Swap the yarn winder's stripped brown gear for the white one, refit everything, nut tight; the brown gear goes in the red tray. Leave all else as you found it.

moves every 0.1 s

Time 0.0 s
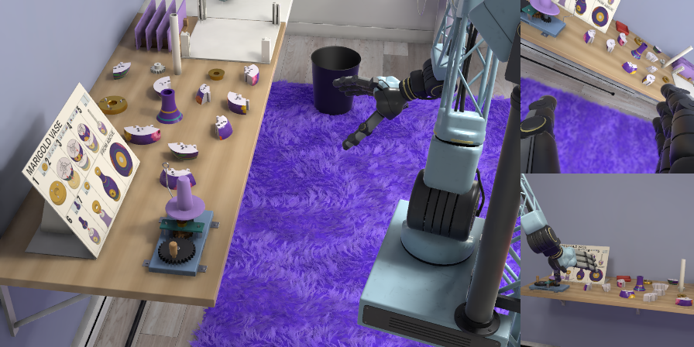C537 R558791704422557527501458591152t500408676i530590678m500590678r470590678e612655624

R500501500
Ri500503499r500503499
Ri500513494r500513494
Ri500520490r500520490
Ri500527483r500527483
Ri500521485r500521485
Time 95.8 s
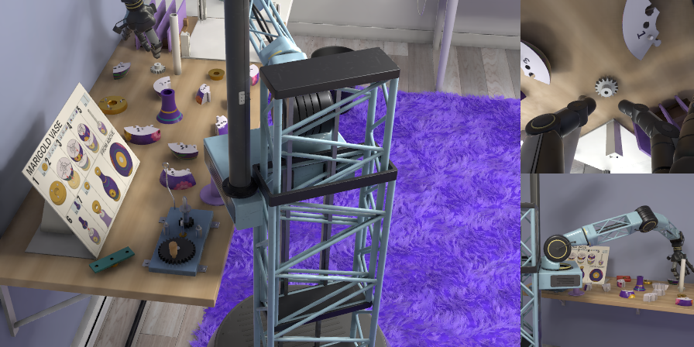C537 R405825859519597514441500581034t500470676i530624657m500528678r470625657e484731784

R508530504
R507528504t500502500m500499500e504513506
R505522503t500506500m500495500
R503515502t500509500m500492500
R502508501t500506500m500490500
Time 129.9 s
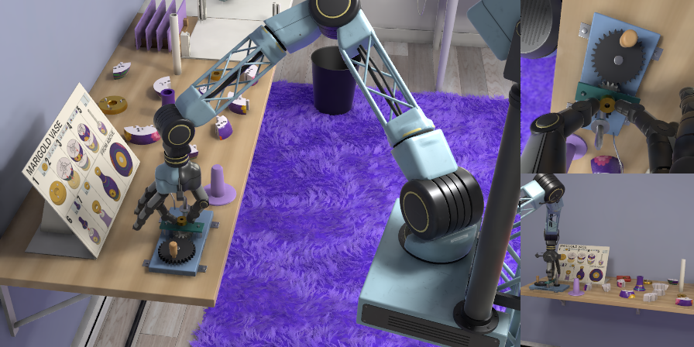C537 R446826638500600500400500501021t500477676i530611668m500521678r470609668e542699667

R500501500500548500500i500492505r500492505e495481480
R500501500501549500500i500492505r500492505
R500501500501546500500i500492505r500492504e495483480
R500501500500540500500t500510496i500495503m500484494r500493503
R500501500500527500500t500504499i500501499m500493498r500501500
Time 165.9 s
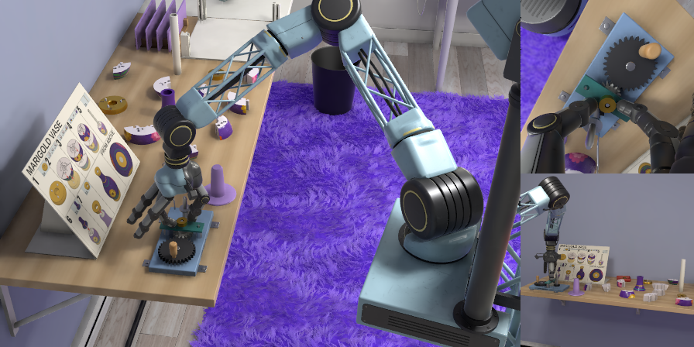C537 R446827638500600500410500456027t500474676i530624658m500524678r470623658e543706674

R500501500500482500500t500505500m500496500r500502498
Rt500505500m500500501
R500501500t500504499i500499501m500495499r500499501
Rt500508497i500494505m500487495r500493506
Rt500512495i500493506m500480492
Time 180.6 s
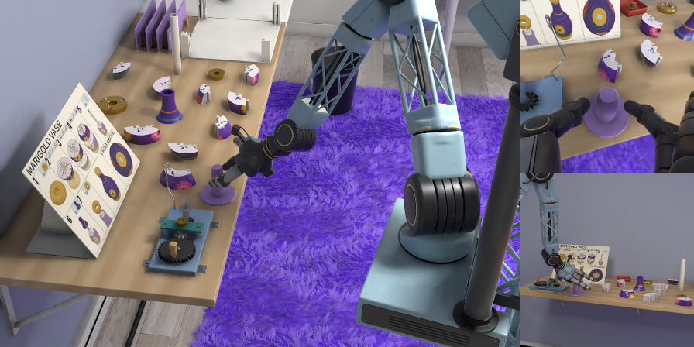C537 R470827684431565531542501591050t500462676i530622659m500536678r470625657e579683668

R491510504t500509500m500492500
R496505502t500511500m500490500
Rt500511500m500489500
R500501500t500504499m500496499r500499501
Rt500507497i500500499m500490496r500497503
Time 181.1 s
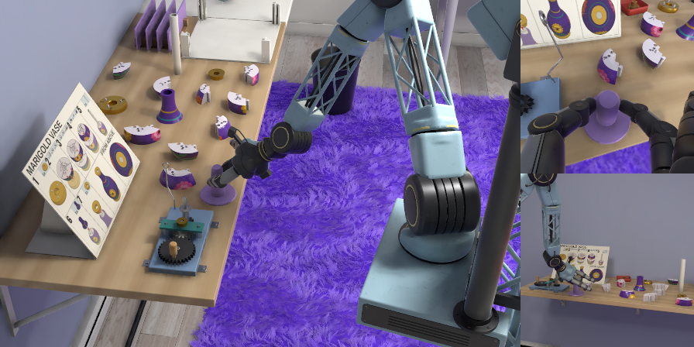C537 R469828685431565532542500591031t500472676i530621660m500527678r470625657e577686670

Rt500511495i500497503m500481493r500493506
Rt500514495i500494505m500479492r500491508
Ri500493505m500478492r500492506
Ri500493505r500492506
Ri500494504r500494504
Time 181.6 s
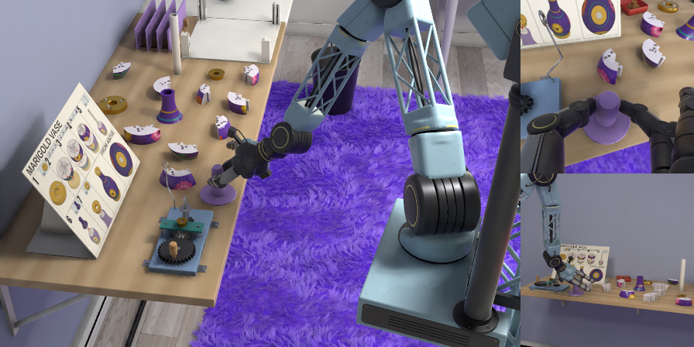C537 R469828685431565532542500591029t500473675i530611668m500525677r470609669e577686670

Ri500493504r500498501
hold
R500497500i500493504r500503498
R500491500i500493504
R499480498
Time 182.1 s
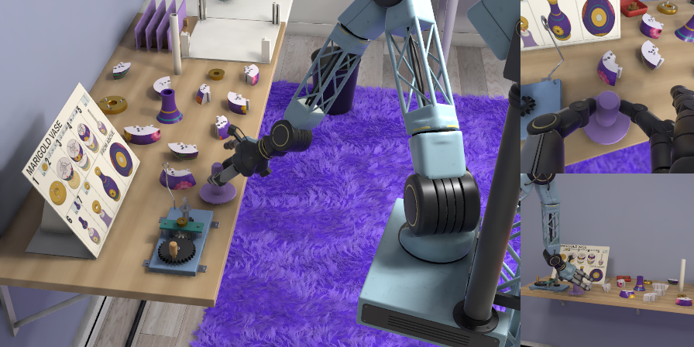C537 R469826685431565532542500591029t500473675i530601674m500525677r470605672e577684669

R497468494
R493460487
R489457479i500498501r500503498
R485460471
R482464466500500499500
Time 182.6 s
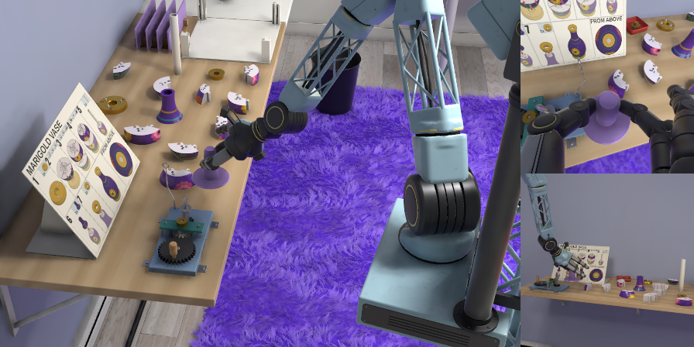C537 R464806675431565532542501591029t500473675i530598675m500525677r470605672e578669650

R480469463
R479472461
R478478459
R477482457
R478492460
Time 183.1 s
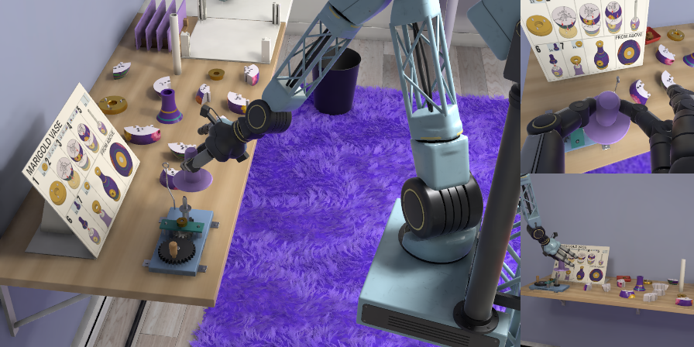C537 R453793655431565532542500591029t500473675i530598675m500525677r470605672e570657627

R483503467
R490511480
R495514490
R499510497
R500506500
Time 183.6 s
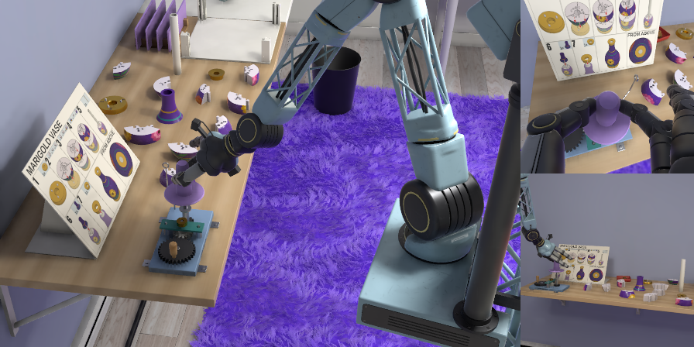C537 R449797647431565532542500591029t500473675i530598675m500525677r470605672e563659626

hold
hold
hold
R499505500
R499511501501500499500
R499516501
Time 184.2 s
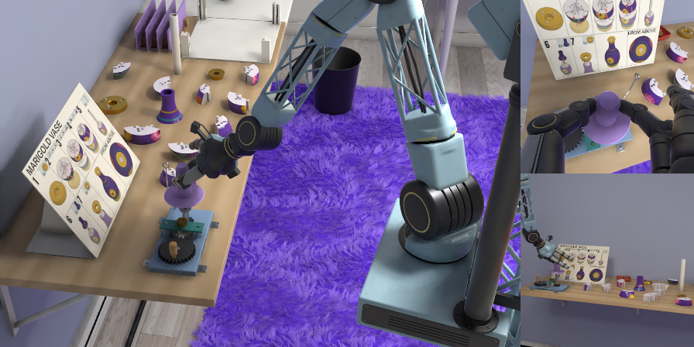C537 R449799648431565532542500591029t500473675i530598675m500525677r470605672e561660628

R499517500
R500520500
R500522500
R500519499
R500513499
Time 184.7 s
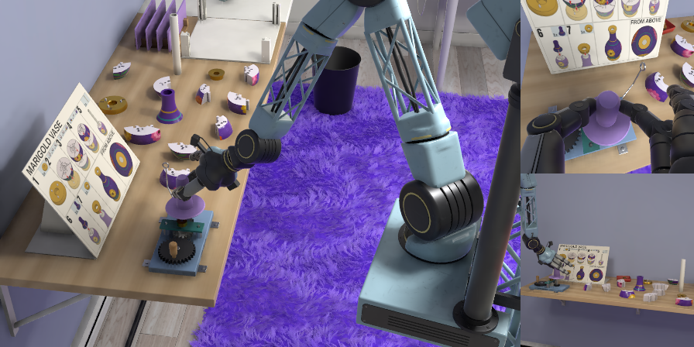C537 R448809648432566532542499591029t500473675i530598675m500525677r470605672e555666635

hold
R500503500
R500503500
hold
hold
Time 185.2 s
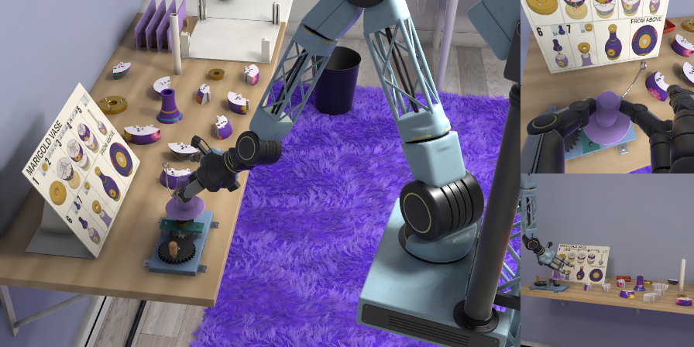C537 R449810648432565532542499591029t500473675i530598675m500526677r470605672e554666636

Rt500507498m500489497r500501499
R500502500t500499500m500499500r500501500
Rm500501500r500501500
Rt500499500
R499502500t500499500
Rt500498500i500502499m500501500r500501499
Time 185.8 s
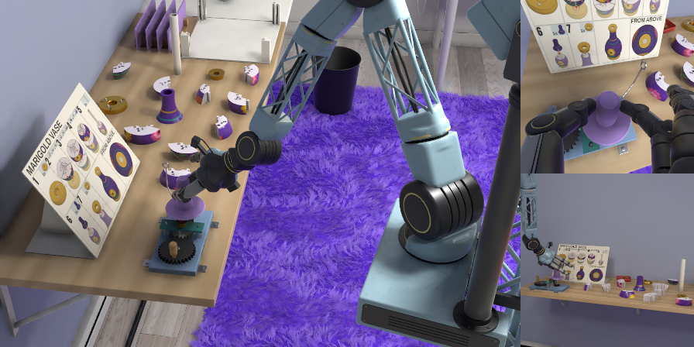C537 R448810648432566532542499591033t500471675i530598675m500528678r470604673e554667636

Rt500494500i500503498m500504500r500503498
Rt500490500i500514491m500510500r500508495
Ri500516490m500508500r500515489
Ri500518488r500511492
R501500500t500498500i500513491m500501500r500509493
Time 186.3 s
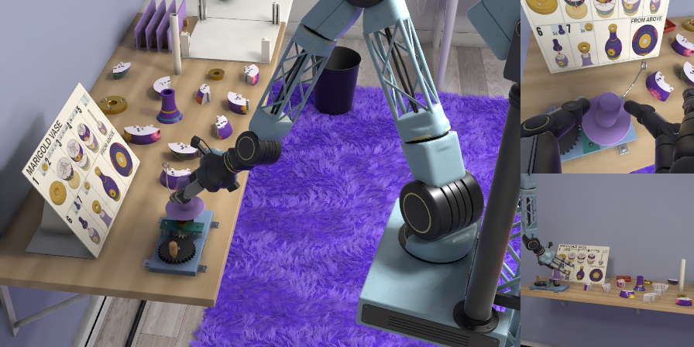C537 R448810648432566532542499591052t500462675i530618663m500537678r470616664e554667636

R505497498t500496500i500509493m500503500r500509492
R510492495t500493500m500507500
R517484492t500490500i500502498m500510500
R522477490t500491500m500509500
R526473488r500501499
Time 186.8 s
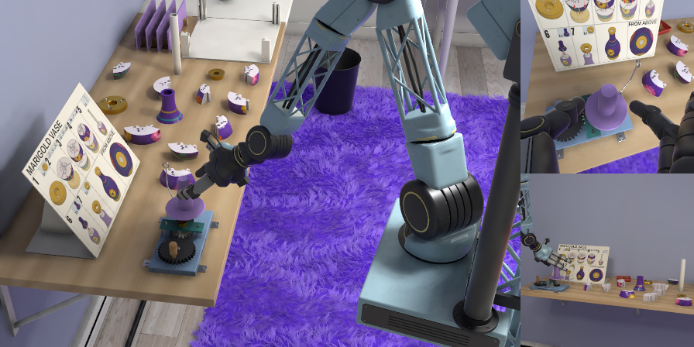C537 R456802644432565532542499591071t500452675i530622659m500547678r470624657e561660629

R526472488i500503497
R524472489
R522474491
R516479493
R510487495
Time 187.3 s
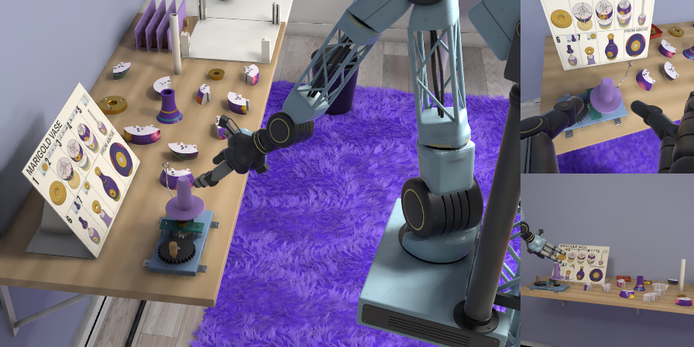C537 R466790639432565532542499591074t500451675i530622659m500548678r470624657e577650607

R504494498
hold
R500501500
hold
hold
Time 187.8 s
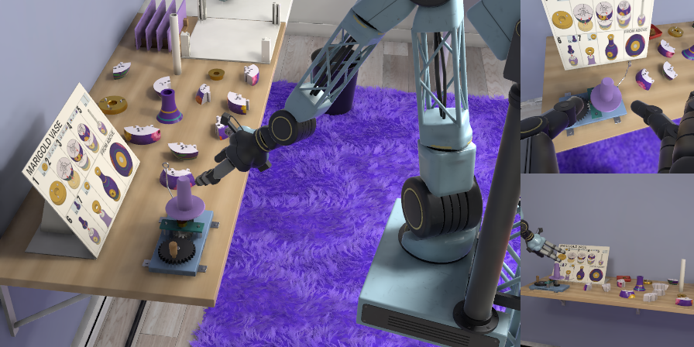C537 R467788639432566532542499591074t500450675i530622659m500548678r470624657e579649603

hold
hold
hold
hold
hold
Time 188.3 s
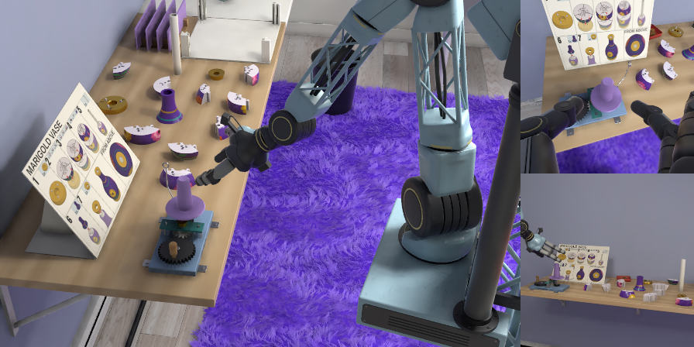C537 R467788639432566532542499591074t500450675i530622659m500548678r470624657e579649603

done
